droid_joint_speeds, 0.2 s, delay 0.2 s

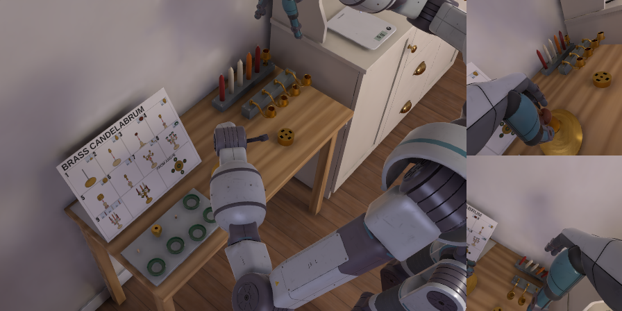R joints 72 38 -45 116 45 -102 52, 680 -139 469, 0 0 -100, 100 0 0, 119, tips 21 -14 152, 30 130 154, 6 130 155. L joints 37 35 -40 104 41 -62 14, 647 102 113, -4 -10 -99, -87 49 -1, 49, tips 21 -23 153, 30 -93 154, 6 -93 154. Torso joints 549. Base. Camera -68 888 1485, 41 -45 -79, -75 -67 -1

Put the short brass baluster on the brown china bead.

[0.00, 0.00, 0.00, 0.00, 0.00, 0.00, 0.00, 0.00, 0.000, 0.000, 0.000, 0.000, 0.000, 0.000, 0.000, 0.000, 0.000, 0.15, 0.09, 0.10, 0.22, 0.16, -0.28, 0.08, 0.58, 0.000, 0.000, 0.000, 0.000, 0.000, 0.000, 0.000, 0.000, 0.000, 0.000, 0.000, 0.000, 0.00]
